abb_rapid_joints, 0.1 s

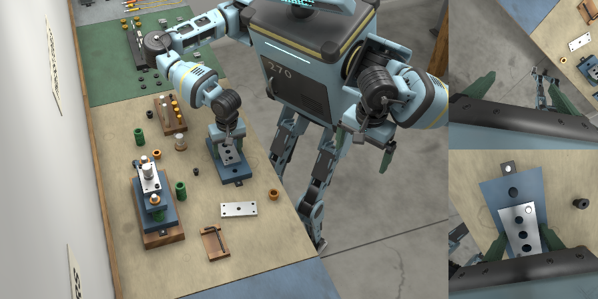R joints 107 22 -100 114 -97 81 -147, 379 -46 917, 1 0 -100, 87 -50 1, 68. L joints 145 72 -93 109 112 -115 42, 376 398 1204, 0 0 -100, 0 -100 0, 110. Torso joints 458. Base. Camera 1163 718 2060, -49 -49 -72, -68 74 -4
T_ROB_R: MoveAbsJ [107.5,21.9,-100.0,114.3,-97.1,81.3,-147.0], vmax, fine, tool0;
T_ROB_R: g_MoveTo 67.8;
T_ROB_L: MoveAbsJ [145.4,71.9,-92.7,108.9,111.9,-115.2,41.7], vmax, fine, tool0;
T_ROB_L: g_MoveTo 110.0;
Set_torso [458.5];
Set_base [0.0,0.0,0.0];

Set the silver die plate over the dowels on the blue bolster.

T_ROB_R: MoveAbsJ [108.1,22.0,-99.5,114.5,-96.3,81.8,-147.0], vmax, fine, tool0;
Set_base [-0.1,-0.1,0.0];
